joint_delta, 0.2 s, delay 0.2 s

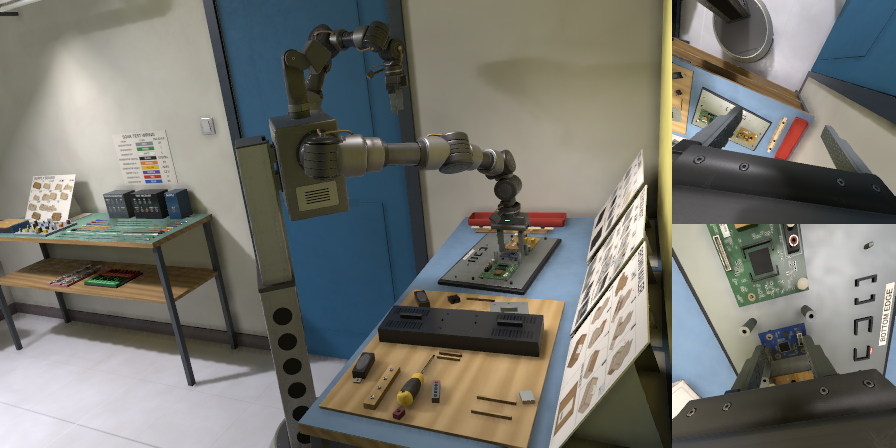R joints 83 -3 -122 39 -63 19 93, 647 -115 50, 0 1 -100, -72 70 0, 52. L joints 156 32 -129 109 -77 51 128, 430 289 510, 0 0 -100, 44 90 0, 110. Torso joints 813. Base. Camera -96 -1688 738, 11 95 -30, 98 -16 -15

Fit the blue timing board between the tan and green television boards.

R502501503500496499505489 B500500500
